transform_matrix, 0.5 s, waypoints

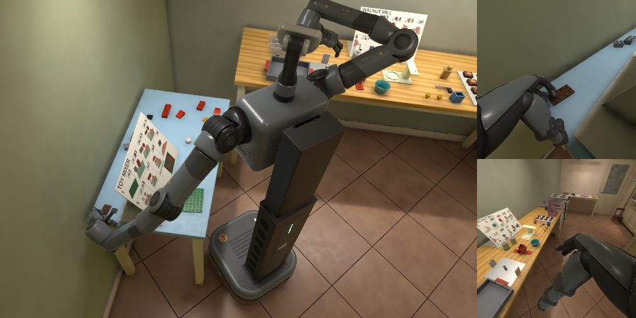R 302 -441 548, 40 -36 -84, -68 -74 0, 96, tips 17 -13 122, 29 106 123, 6 107 125, -18 107 121. L 300 636 5, 19 -43 -88, -87 -48 4, 28, tips 17 -16 108, 27 -77 109, 6 -43 75, -13 -40 67. Base. Camera -521 602 1328, 49 -38 -79, -54 -84 7
right matrix: 0.620 -0.676 0.398 0.302 -0.569 -0.737 -0.365 -0.441 0.540 0.000 -0.842 0.548; gripper: 0.096; thumb: 0.017 -0.013 0.122; index: 0.029 0.106 0.123; middle: 0.006 0.107 0.125; ring: -0.018 0.107 0.121
left matrix: 0.446 -0.874 0.194 0.300 -0.763 -0.484 -0.428 0.636 0.468 0.042 -0.883 0.005; gripper: 0.028; thumb: 0.017 -0.016 0.108; index: 0.027 -0.077 0.109; middle: 0.006 -0.043 0.075; ring: -0.013 -0.040 0.067
base: 0.000 0.000 0.000

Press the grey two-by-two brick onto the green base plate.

right matrix: 0.620 -0.676 0.398 0.302 -0.569 -0.737 -0.365 -0.441 0.540 0.000 -0.841 0.548
left matrix: 0.565 -0.786 0.252 0.312 -0.647 -0.612 -0.454 0.638 0.511 0.093 -0.854 0.011; index: 0.026 -0.077 0.109; middle: 0.006 -0.044 0.075
